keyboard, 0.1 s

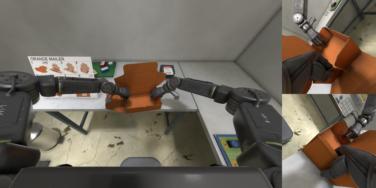R 114 572 413, -3 98 22, -99 0 -16, 31, tips 14 17 106, 18 60 106, 3 62 105, -10 54 99, -22 50 91. L -106 549 398, -3 97 23, -99 1 -15, 0, tips 12 -32 104, 20 -41 105, 5 -41 104, -8 -36 47, -18 -35 43. Base. Head 0 52. Camera 1448, 0 78 62, 100 0 0

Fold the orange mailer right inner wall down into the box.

R> z12 thumb -1 1 0 ring 0 4 0 little 0 5 0
